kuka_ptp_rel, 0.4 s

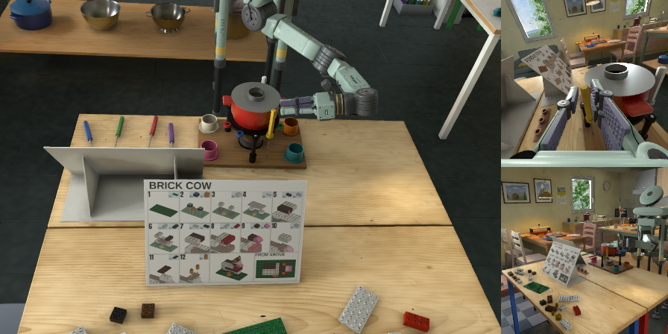R joints -47 82 64 52 34 99 85, 819 30 242, -11 -97 -23, -98 15 -15, 21. Torso joints 591. Base. Camera 1948 -259 1139, -69 12 -71, 8 99 9

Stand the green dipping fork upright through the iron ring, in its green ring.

PTP_REL {A1 0.63, A2 7.69, A3 -2.21, A4 6.71, A5 4.09, A6 -2.74, A7 0.65}
GRIP(20.2)
